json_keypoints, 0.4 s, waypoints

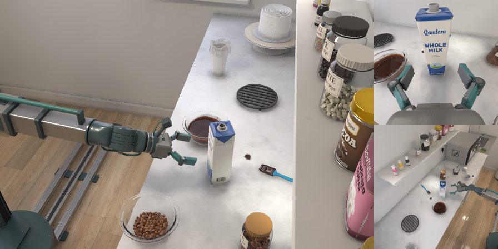R 920 45 142, 87 34 -34, 36 -93 0, 96. Camera 1086 -804 986, -16 74 -65, 98 22 0
{"arm": {"points": [815.2, 3.7, 183.7, 898.9, 98.7, 142.3, 941.3, -9.3, 142.5]}}

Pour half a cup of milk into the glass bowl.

{"arm": {"points": [843.2, 14.5, 180.3, 926.9, 109.5, 138.8, 969.3, 1.6, 139.0]}}
